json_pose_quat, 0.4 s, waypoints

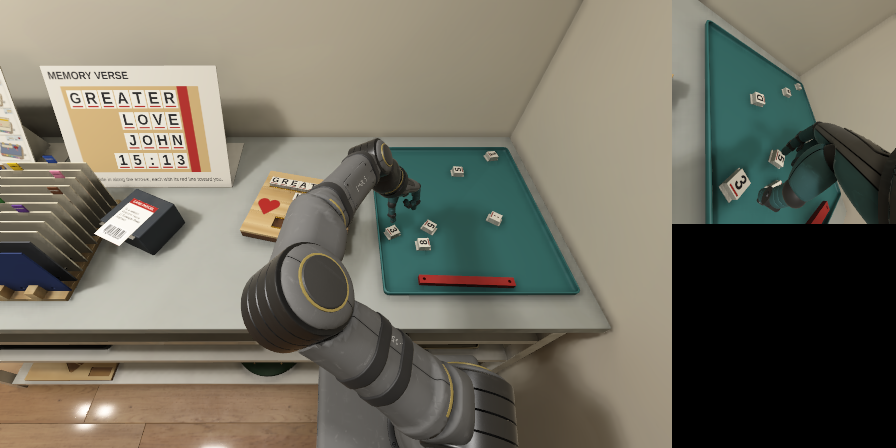R 472 4 80, -15 -9 -98, 57 -82 -1, 33, tips 12 8 105, 12 71 105, 5 37 63. Base. Head 0 53. Camera 14 159 635, 61 0 -79, 0 -100 0
{"arm": {"position": [0.472, 0.004, 0.080], "rotation": [0.021, 0.950, 0.300, -0.088], "gripper": 0.033, "thumb": [0.012, 0.008, 0.105], "index": [0.012, 0.071, 0.105], "middle": [0.005, 0.037, 0.063]}, "base": [0.000, 0.000, 0.000], "head": [-0.001, 0.919]}

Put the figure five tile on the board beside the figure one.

{"arm": {"position": [0.478, -0.070, 0.056], "rotation": [0.051, 0.891, 0.438, -0.110], "thumb": [0.012, 0.008, 0.104], "index": [0.012, 0.070, 0.105]}}
